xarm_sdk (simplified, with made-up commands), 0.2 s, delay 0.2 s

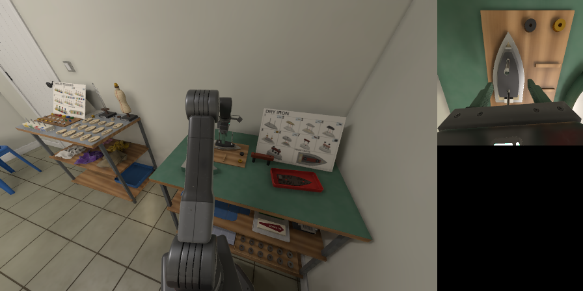R 655 -284 81, 0 0 -100, -88 47 0, 75. Camera -84 -26 603, 77 -23 -60, -28 -96 0
arm.set_servo_cartesian([654.8, -283.5, 81.5, -180.0, 0.1, -117.9])
arm.set_gripper_position(579)

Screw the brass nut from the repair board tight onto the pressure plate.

arm.set_servo_cartesian([600.3, -298.7, 98.2, -180.0, 0.2, -74.5])
arm.set_gripper_position(309)
